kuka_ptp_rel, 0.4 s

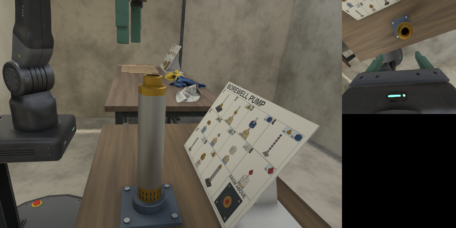R joints 38 24 64 0 93 157, 406 -355 1123, 0 0 -100, -25 -97 0, 90. Torso joints 387. Base. Camera 406 -839 1129, 18 92 -33, 98 -17 6

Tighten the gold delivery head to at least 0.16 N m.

PTP_REL {A1 -0.22, A2 -3.65, A3 3.53, A4 0.00, A5 0.12, A6 0.22}
